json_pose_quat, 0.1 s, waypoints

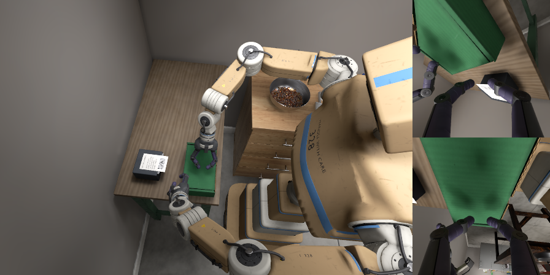R 444 -48 976, 3 46 -89, -100 -5 -5, 22, tips 0 -21 145, 0 18 145. L 545 24 968, 20 -66 -72, 60 67 -44, 24, tips 0 21 146, 0 -20 146. Base. Camera 430 305 1856, 2 -49 -87, -100 -9 3
{"right": {"position": [0.444, -0.048, 0.976], "rotation": [0.181, -0.707, 0.667, 0.151], "gripper": 0.022, "thumb": [0.000, -0.021, 0.145], "index": [0.000, 0.018, 0.145]}, "left": {"position": [0.545, 0.024, 0.968], "rotation": [0.207, 0.268, 0.889, -0.308], "gripper": 0.024, "thumb": [0.000, 0.021, 0.146], "index": [0.000, -0.020, 0.146]}, "base": [0.000, 0.000, 0.000]}

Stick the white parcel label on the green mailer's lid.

{"right": {"position": [0.486, -0.061, 0.974], "rotation": [0.250, -0.718, 0.643, 0.094], "gripper": 0.026, "thumb": [0.000, -0.022, 0.145], "index": [0.000, 0.021, 0.146]}, "left": {"position": [0.535, 0.029, 0.977], "rotation": [0.241, 0.400, 0.847, -0.254], "gripper": 0.025, "thumb": [0.000, 0.021, 0.145], "index": [0.000, -0.021, 0.146]}, "base": [-0.001, 0.000, 0.000]}
